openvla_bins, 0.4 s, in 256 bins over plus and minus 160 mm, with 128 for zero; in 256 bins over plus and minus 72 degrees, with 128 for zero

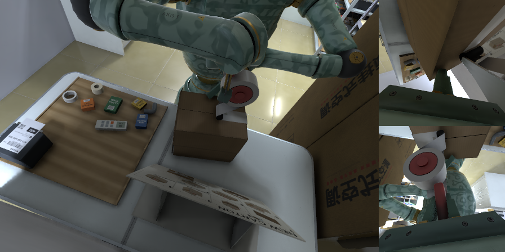R 108 -168 519, 15 -18 97, -99 2 16, 22. L 76 -114 722, -76 64 10, 8 25 -97, 0. Base. Camera 723, 12 -56 -82

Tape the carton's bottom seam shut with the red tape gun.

33 121 131 126 147 115 2 128 128 128 128 128 128 0 128 128 128
